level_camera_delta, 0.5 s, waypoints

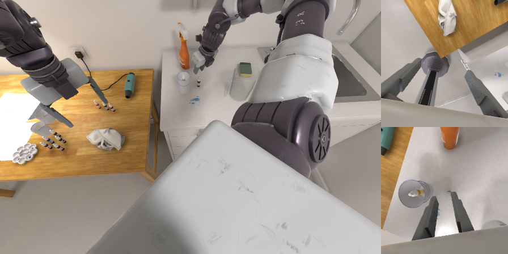R 38 518 631, -22 94 26, 77 0 63, 30. L -310 365 271, 0 100 0, 66 0 75, 104. Camera 626, 0 86 51, 100 0 0

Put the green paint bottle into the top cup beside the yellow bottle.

R505530507500500500500 L499500499500500500500
